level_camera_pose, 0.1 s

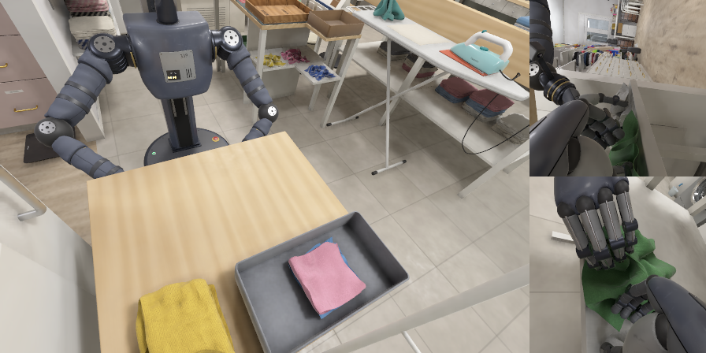R -263 910 455, -14 99 -3, 98 14 -16, 39, tips 15 20 124, 21 73 125, 4 74 125, -13 75 122, -28 77 109. L -175 902 518, -9 64 -76, 92 35 18, 31, tips 15 -24 125, 21 -70 125, 4 -70 125, -12 -69 122, -28 -72 109. Base. Camera 1389, 9 77 63, 99 -12 0
R434728364486599497598514484039t500500500i500500500m500500500r500500500l500500500 L456725379491564424592535518031t500500500i500500500m500500500r500500500l500500500 B500500500

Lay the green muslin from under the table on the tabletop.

R434728364485599497598514484043t500499500i500508501r500499500 L456726379491564424592535518022t500495500i500503500m500504500r500506500l500504500
